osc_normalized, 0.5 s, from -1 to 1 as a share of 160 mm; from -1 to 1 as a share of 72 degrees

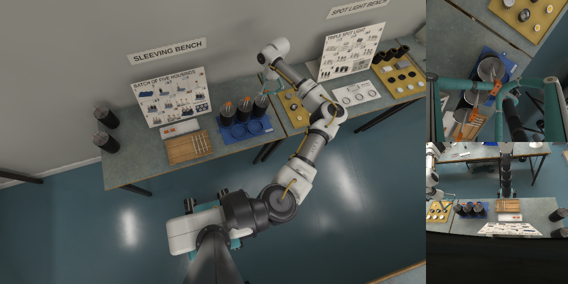R 583 -462 221, -16 -1 -99, -99 -5 16, 8, tips 0 -12 163, 4 8 164, -5 8 165. Base. Camera 36 -24 1159, 35 -8 -93, -24 -97 0

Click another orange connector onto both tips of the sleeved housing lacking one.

[-0.002, 0.001, -0.076, 0.001, 0.000, 0.005, 1.00, 0.000, 0.000, 0.000, 0.000, 0.000, 0.000, 0.000, 0.000, 0.000, 0.000, 0.000, 0.000]
